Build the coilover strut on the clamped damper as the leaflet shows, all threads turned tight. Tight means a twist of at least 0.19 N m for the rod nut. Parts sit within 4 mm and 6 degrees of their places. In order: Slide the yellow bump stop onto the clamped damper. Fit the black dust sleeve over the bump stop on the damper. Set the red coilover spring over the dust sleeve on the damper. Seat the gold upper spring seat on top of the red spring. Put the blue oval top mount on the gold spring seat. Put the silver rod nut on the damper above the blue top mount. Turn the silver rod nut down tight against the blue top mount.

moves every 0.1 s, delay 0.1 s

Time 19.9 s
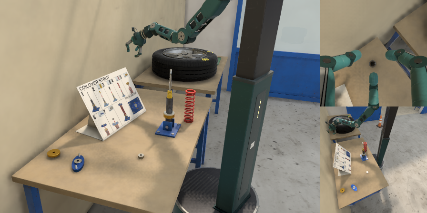C524 R460607722465582546594529519053t500465653i530517652m470517652e541565651

R500527500e500523500
R501524500e500522500
R501521499e500522500
R500521500e500522500
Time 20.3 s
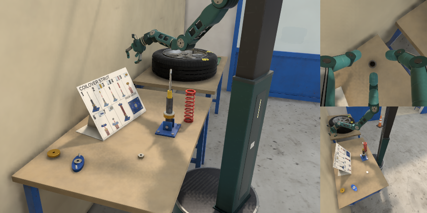C524 R460617722465582546594529519053t500465653i530517652m470517652e542574651

R499522500e500522500
R499523500e500522500
R500521500e500522500
R501521500e500522500
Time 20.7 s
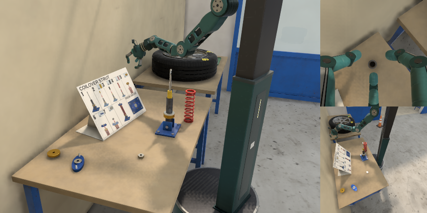C524 R460627722465582546594529519053t500465653i530517652m470517652e541583651

R501522500e500522500
R500523500e500521500
R500521500e500521500
R500519500e500521500
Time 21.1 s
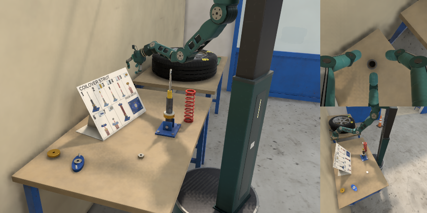C524 R460635722465582546594529519053t500465653i530517652m470517652e541592651

R500520500e500521500
R500521500e500521500
R500521500e500521500
R500521500e500521500
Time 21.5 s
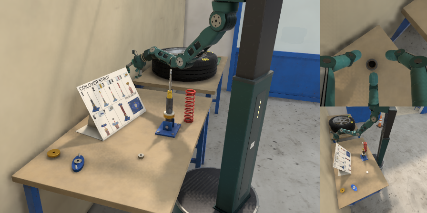C524 R460644722465582546594529519053t500465653i530517652m470517652e541601651

R500520500e500521500
R500516500e500521500
R500510500e500517500
Re500509500
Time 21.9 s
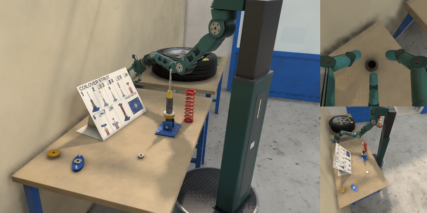C524 R460651722465582546594529519053t500465653i530517652m470517652e541609651

R500501500
hold
hold
hold
R500508496
